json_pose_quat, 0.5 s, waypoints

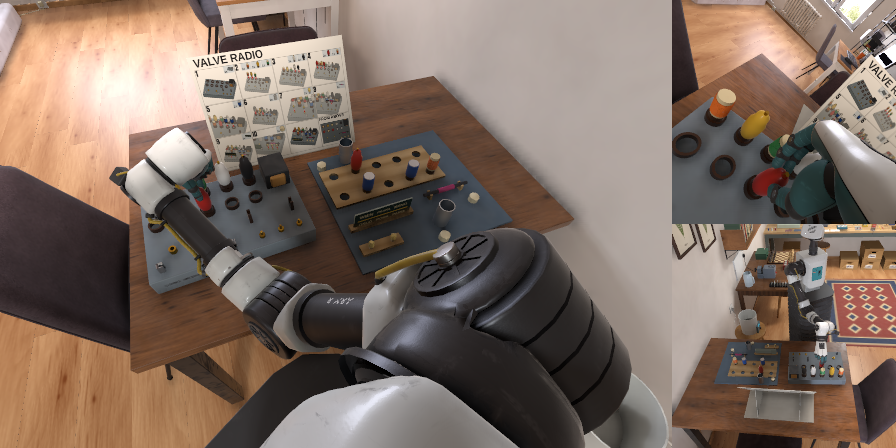R 615 -239 132, 2 -3 -100, 90 -43 3, 18, tips 16 29 124, 24 60 125, 6 63 125, -10 43 56, -22 42 51. Base. Head -49 53. Camera 56 -58 698, 37 -46 -81, -75 -66 2
{"arm": {"position": [0.615, -0.239, 0.132], "rotation": [0.019, 0.845, 0.535, 0.002], "gripper": 0.018, "thumb": [0.016, 0.029, 0.124], "index": [0.024, 0.060, 0.125], "middle": [0.006, 0.063, 0.125], "ring": [-0.010, 0.043, 0.056], "little": [-0.022, 0.042, 0.051]}, "base": [0.000, 0.000, 0.000], "head": [-0.852, 0.918]}

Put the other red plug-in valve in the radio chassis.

{"arm": {"position": [0.590, -0.302, 0.158], "rotation": [0.020, 0.845, 0.535, 0.002], "gripper": 0.038, "thumb": [0.015, 0.020, 0.124], "index": [0.024, 0.072, 0.125], "middle": [0.006, 0.073, 0.125], "ring": [-0.010, 0.041, 0.062], "little": [-0.022, 0.040, 0.056]}, "head": [-0.853, 0.916]}
